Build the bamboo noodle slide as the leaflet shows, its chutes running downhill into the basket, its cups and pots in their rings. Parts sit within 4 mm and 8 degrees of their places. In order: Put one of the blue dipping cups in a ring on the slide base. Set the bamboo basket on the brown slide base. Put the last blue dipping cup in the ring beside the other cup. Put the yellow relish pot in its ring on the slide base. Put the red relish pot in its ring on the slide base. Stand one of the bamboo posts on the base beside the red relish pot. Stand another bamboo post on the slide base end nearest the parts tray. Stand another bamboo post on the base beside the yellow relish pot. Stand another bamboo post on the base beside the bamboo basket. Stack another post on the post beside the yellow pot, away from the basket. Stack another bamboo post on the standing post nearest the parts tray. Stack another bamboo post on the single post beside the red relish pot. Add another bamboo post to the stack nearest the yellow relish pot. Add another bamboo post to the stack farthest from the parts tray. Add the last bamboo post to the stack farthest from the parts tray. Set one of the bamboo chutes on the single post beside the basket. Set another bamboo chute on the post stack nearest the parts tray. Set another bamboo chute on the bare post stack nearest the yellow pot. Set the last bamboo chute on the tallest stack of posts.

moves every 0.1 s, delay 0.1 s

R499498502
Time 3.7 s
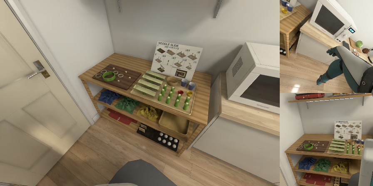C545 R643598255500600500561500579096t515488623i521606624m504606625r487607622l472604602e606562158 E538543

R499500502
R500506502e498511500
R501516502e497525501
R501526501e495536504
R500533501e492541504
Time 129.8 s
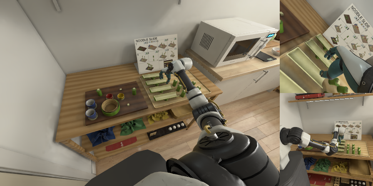C549 R551639404500600500448500586050t515514625i524579625m506579625r490540566l479539560e574602305 E471547

R546498514
R536499511501502499500
R526498508
R516498503
hold
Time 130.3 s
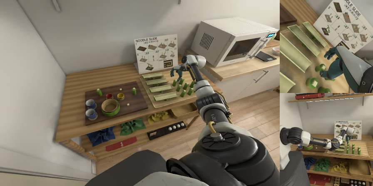C549 R573640411500600500451500587050t515514625i524579625m506579625r490540566l479539560e575594311 E471547

R501498498
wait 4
R499497498
hold
hold
hold
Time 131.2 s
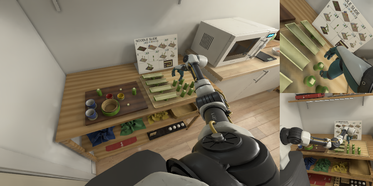C549 R574639412500600500451500587050t515514625i524579625m506579625r490540566l479539560e575593312 E471547

R500505498t500505500i500495500m500495500
R500513497
R499520497t500505500i500495500m500495500
R500521498500500501500t500505500i500495500m500495500
R499518498t500505500i500495500m500495500
R499512498500500500500t500505500i500495500m500495500
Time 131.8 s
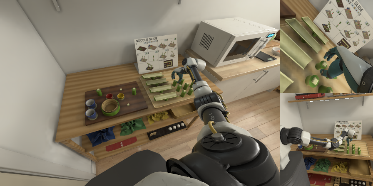C549 R575645411500600500451500587039t515519625i524574625m506574625r490540566l479539560e573594313 E471547

R499506497t500505500i500495500m500495500
Rt500505500i500495500m500495500
Rt500502500i500495500m500495500
Ri500499500m500499500
Rt500507498i499498499m500498499r500500499l500501499
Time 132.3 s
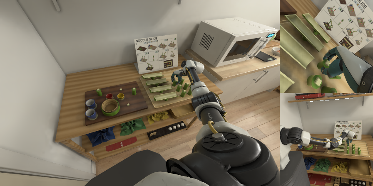C549 R574651411500600500451500587026t515525625i524566626m506566626r490540566l479539560e571595313 E471547

Rt501512497i499496499m500497498r500500497l501500497
Rt501514497i499495499m500495498l501500497
R500497498i499494498r500500497l501501497
R499491498i499493498m500494498r500500497l501501497
R497483498
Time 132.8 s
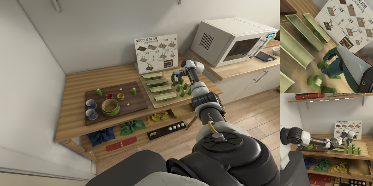C549 R574651411500600500451500587025t515527624i524567626m506566625r490540563l479539557e571595313 E471547

R491473497r500500497l500500498
R483468495
R467471492r500501497l500500498
R452478490
R442485489
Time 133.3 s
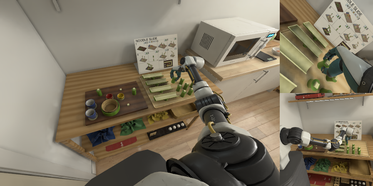C549 R568640410500600500452500587024t515527625i524566625m506566625r490540559l479540553e575596310 E471547

R440489489500501500500r500501499l500501499
R439493489
R440494489
R440494489t500512497r499501499l500501499
R440495488
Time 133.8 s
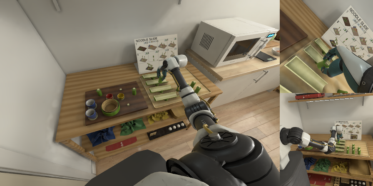C549 R542636406500600500452500588024t515527625i524566625m506566625r490541557l478541552e564606308 E471547

R439497488
R439497489
R440497489
R440497489
R440497488
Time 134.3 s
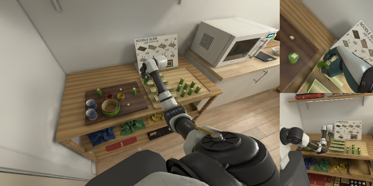C549 R509634400500600500452500588024t515527625i524566625m506566625r490542556l478542551e540613307 E471547

R439497488
R440497489500500500500
R442497489
R448497490
R455497491
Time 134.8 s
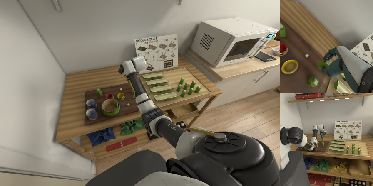C549 R480634395500600500452500588024t515527625i524566625m506566625r490542556l478542551e515612304 E471547

R466497493
R475498494
R487498497
hold
hold
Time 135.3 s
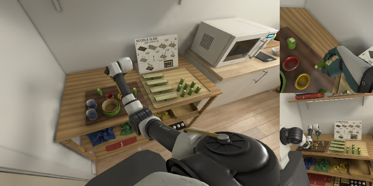C549 R464634393500600500452500588024t515527625i524566625m506566625r490542556l478542551e503609301 E471547

hold
R500498498
R500499498
R500505498
R500511499
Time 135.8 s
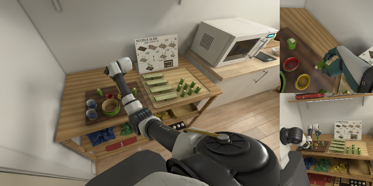C549 R464634392500600500452500588024t515527625i524566625m506566625r490542556l478542551e503609301 E471547

R500517498
R500517499501499501500
R500516498
R500513499
R499510498
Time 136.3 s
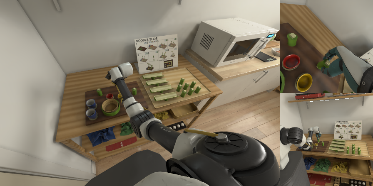C549 R465642392499600500452499587024t515527625i524566625m506566625r490542556l478542551e505611299 E471547

R499508499
R499505499
R500505499
R500504498
R500503498
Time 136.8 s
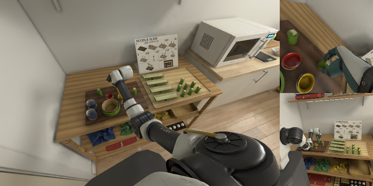C549 R464646393499600500451499587024t515527625i524566625m506566625r490542556l478542551e505612299 E471547

R499501499t502512497r500501499
hold
hold
Rt501509498i499495499m500496499
Rt500503500i500498500m500498500
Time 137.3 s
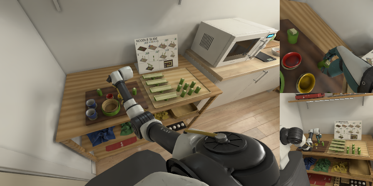C549 R464647393499600500451499587025t515526625i524566626m506566625r490543556l478542551e505612299 E471547

Rt500499500i500501500m500501500
Rt500497500i500503500m500503500
R500499498t500495500i500505500m500506500
Rt500488500i500513500m500514500r500498504l500498504
Rt500491500i500510500m500511500r500499503l500499503
Rm500506500r500498507l501498505
Rr500499504l501500503
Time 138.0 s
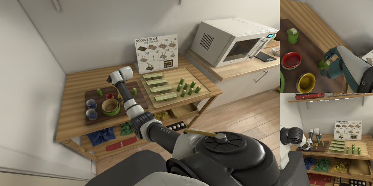C549 R464648392499600500452499587048t515515625i524578626m506578626r490541559l478540554e505612298 E471547

Rl500500503
Rr500500502l500500502
Rr500500502
R500496499r500500502l501500501
R500491499r500500502l501500501
R501484499
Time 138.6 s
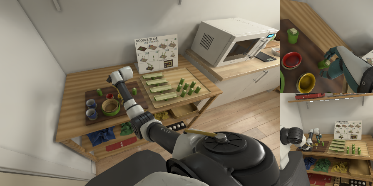C549 R464647392499600500452499587050t515514625i524579626m506579626r490540564l478540558e505612298 E471547

R505476499500499500500l500499501
R513472499500498500500
R531477500500496500500
R547486501500494499500
R557493501500493499500
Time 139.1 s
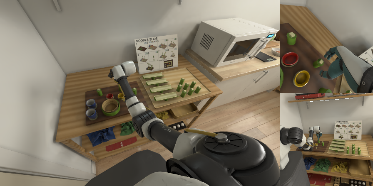C549 R470638393499600500449499586050t515514625i524579626m506579626r490540566l478539559e509612301 E471547

R557495501500493500500
R556497501500493500500
R556498501500492500500
R556500501499492500500
R557500500499493500500
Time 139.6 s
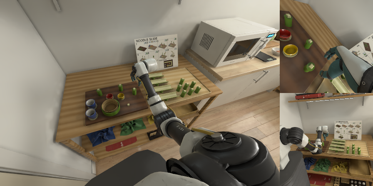C549 R498636394499600501439499579050t515514625i524579626m506579626r490540566l478539559e534616304 E471547

R557500501500493500500
R556500501500493500500
R556500501500493500500
R556500501500493500500
R557500500500492500500
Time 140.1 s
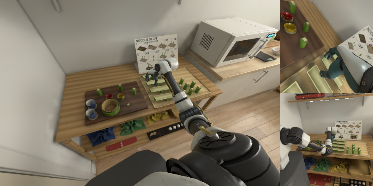C549 R526637395500600500430500571050t515514625i524579626m506579626r490540566l478539559e563610305 E471547

R556500500500493500500
R556500501500493500500
R556500501500493500500
R556499501500492500500
R556499500500493499500
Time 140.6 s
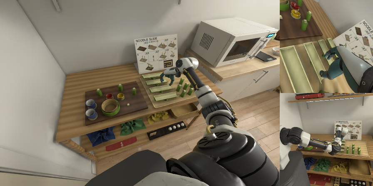C549 R551638396500600500422500562050t515514625i524579626m506579626r490540566l478539559e583597304 E471547

R549499500500494500500
R541500500500495500500
R529499500500496500500
R519499499500497499500
R509498498
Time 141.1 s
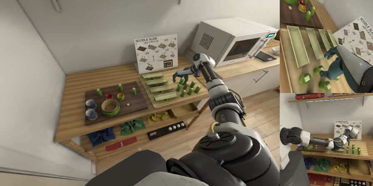C549 R575639397499600500416500554050t515514625i524579626m506579626r490540566l478539559e585588308 E471547

hold
hold
R500506498t500505500i500495500m500495500
R500515498
R499522497t500505500i500495500m500495500
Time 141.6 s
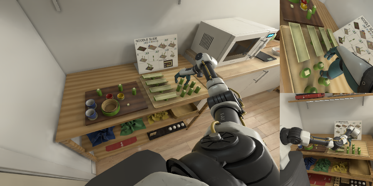C549 R579640397500600500415500552048t515515625i524578626m506578626r490540566l478539559e584587309 E471547

R499521497t500505500i500494500m500495500
R499518497t500505500i500494500m500495500
R499512498t500505500i500494500m500495500
R499506498t500506500i500494500m500494500
Rt500506500i500494500m500494500
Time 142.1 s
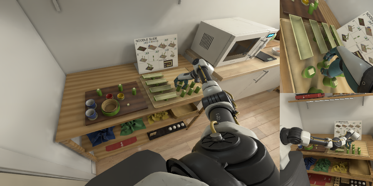C549 R579650397500600500415500552030t515523625i524568626m506569626r490540566l478539559e580590310 E471547

Rt500501500i500496500m500494500
Rt500504499m500499499
Rt500509497i499496498m500498498r500500499l501500499
Rt501514497i499495498m500496498r500500497l501500497
Rt501514497i499494498m500495498
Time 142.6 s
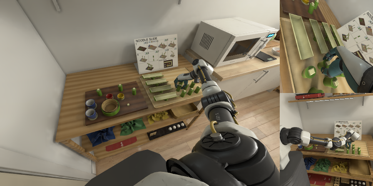C549 R579651397500600500415500552026t515525625i524565626m506566625r490540566l479539559e580590311 E471547

R499496498m500494498r500500497l501500497
R499491498t501512497i499493498r500500497l501501497
R498483497
R495476496r500500497l500500498
R489473493l500500498
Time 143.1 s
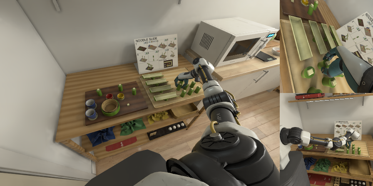C549 R579648397500600500415501552024t515526625i524565625m506566625r490540561l479540555e581590310 E471547

R478473489r500501497l500500498
R466476484
R455482480
R448489477r500501499l500501499
R444494476
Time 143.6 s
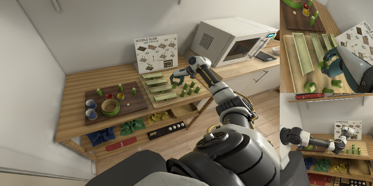C549 R564637390501600500415501552024t515526624i524565625m506566625r490541557l479540552e592588301 E471547

R443495476
R444495477r499501499l500501499
R444495476
R445496477
R444497476
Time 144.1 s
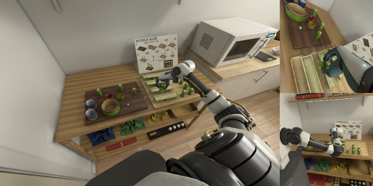C549 R537635379500600500415500552024t515526624i524565625m506566625r490542556l478541551e591595296 E471547

R443497477
R443496477
R444497477
R445497477
R444497476
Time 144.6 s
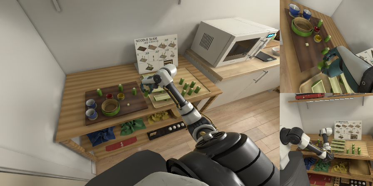C549 R510635368500600500415500552024t515526624i524565625m506566625r490542556l478541551e569616293 E471547

R445497477
R450497478
R458497482
R467497486
R477498489
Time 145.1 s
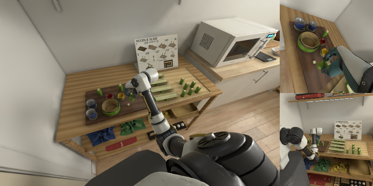C549 R488634359500600500415500552024t515526624i524565625m506566625r490542556l478541551e534627286 E471547

R488498494
R495498497
hold
hold
hold
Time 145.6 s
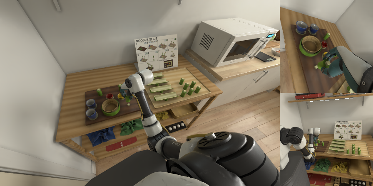C549 R482634356500600500415500552024t515526624i524565625m506566625r490542556l478541551e524628283 E471547

hold
R500499499
Rt502512497r500501500
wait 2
R499505499500499500500
R499511499
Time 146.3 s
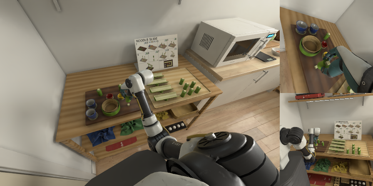C549 R482634356500600500415500552024t516526624i524565625m506565625r490543556l478541551e524628283 E471547

R499516499500498500500
R500517499
R500516499
R499513499
R499510499
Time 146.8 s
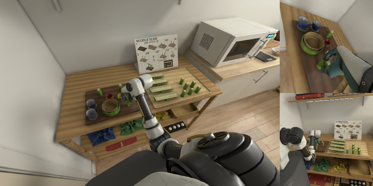C549 R482642357500600499414500550024t516526624i524565625m506565625r490543556l478541551e526629281 E471547

R499508498
R500506498
R500505499
R500504499
R499503499
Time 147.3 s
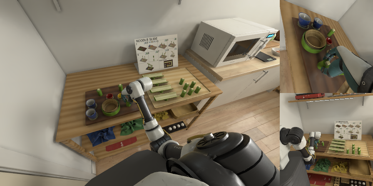C549 R482647357500600500414500550024t516526624i524565625m506565625r490543556l478541551e527630279 E471547

R499501499
R499500499
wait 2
R500499499t500506499i499497499m500498499
Rt500499500i500499500m500499500
Rt500498500i500502500m500502500
Rt500496500i500504500m500504500
Rt500491500i500512500m500512500r500499502l500499501
Rt500490500i500513500m500513500r500498504l501498505
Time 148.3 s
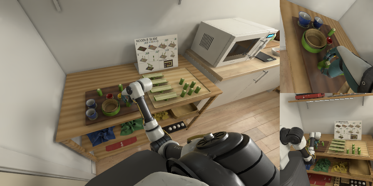C549 R482648357500600500414500550028t516524625i524567625m506567625r490543556l478541551e527630278 E471547

Rt499493500i500509500m500509500r500499503l500499504
Rm500503500r500499506l500499503
Ri499500500l501499504
Rr500499505l501499504
Rr500500502
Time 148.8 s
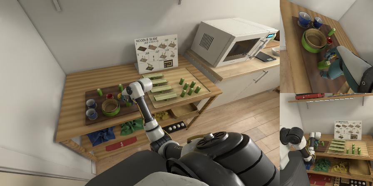C549 R482648357500600500414500550051t515514625i524580625m506579625r490541563l478539556e527630278 E471547

Rr500500502
R499494499t500501500l500500501
R499487499
R502479500501501500500
R507473503500503500500
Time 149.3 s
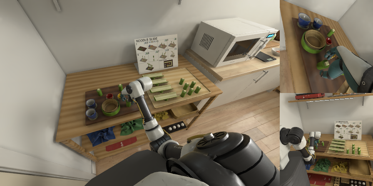C549 R482645357500600500414500550050t515514625i523579625m506579625r490540566l478539559e527630279 E471547

R518475508500508500500
R532484515500514500500
R542494520500518500500
R546498522500520500500
R545499520500520500500
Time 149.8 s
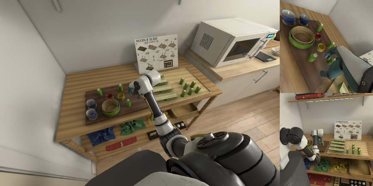C549 R495638364500600500425500567050t515514625i523579625m506579625r490540566l478539559e538628285 E471547

R544498519500520499500
R543498518500520499500
R544499518501520500500
R544500517501520500500
R544499516501520500500
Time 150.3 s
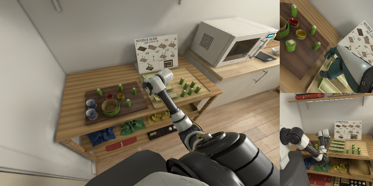C549 R517638373500600500453500588050t515514625i523579625m506579625r490540566l478539559e560623288 E471547

R544498516500520499500
R544499515500520499500
R544499514500520500500
R543499513501519500500
R544499512501520500500
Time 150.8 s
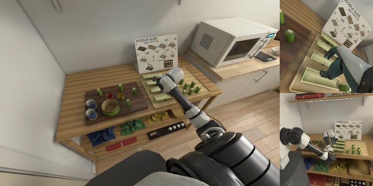C549 R539638381500600500485500599050t515514625i523579625m506579625r490540566l478539559e578614289 E471547

R544499511500520499500
R544499510500520499500
R543498510500520499500
R543499509500520500500
R543499508500520500500
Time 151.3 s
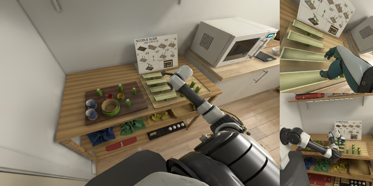C549 R561638387500600500519500598050t515514625i523579625m506579625r490540566l478539559e589604290 E471547

R543499507500520500500
R543499506500520499500
R543499505500520499500
R543499504500520499500
R542498504501520499500
